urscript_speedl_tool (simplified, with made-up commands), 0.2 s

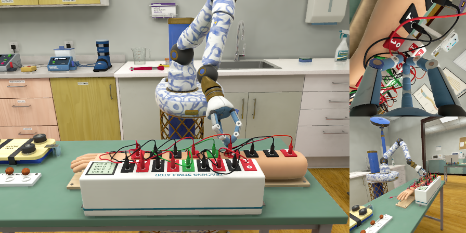R 162 352 753, 20 66 -73, 17 -75 -63, 7, tips 0 -19 146, 7 0 142, -8 0 142. Base. Camera 1297, -1 34 94, 100 2 0

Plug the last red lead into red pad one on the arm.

speedl(in_tool([0.019, 0.002, -0.010, 0.00, 0.00, 0.00]), a=5)
rq_move(255)
set_thumb([0.000, 0.000, 0.000])
set_index([0.000, 0.000, 0.000])
set_middle([0.000, 0.000, 0.000])
set_base([0.000, 0.000, 0.00])
